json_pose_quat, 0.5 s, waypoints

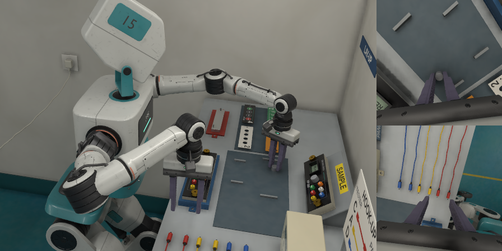R 340 -324 138, 0 0 -100, -100 -5 0, 60. L 613 119 20, 1 0 -100, -85 53 -1, 23. Base. Camera 461 -1283 955, -11 86 -50, 99 16 5
{"right": {"position": [0.340, -0.324, 0.138], "rotation": [0.000, 0.723, -0.691, 0.002], "gripper": 0.060}, "left": {"position": [0.613, 0.119, 0.020], "rotation": [0.002, -0.483, 0.876, -0.002], "gripper": 0.023}, "base": [0.000, 0.000, 0.000]}

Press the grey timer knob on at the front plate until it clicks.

{"right": {"rotation": [0.000, 0.723, -0.690, 0.002]}, "left": {"position": [0.601, 0.112, 0.068], "gripper": 0.014}}
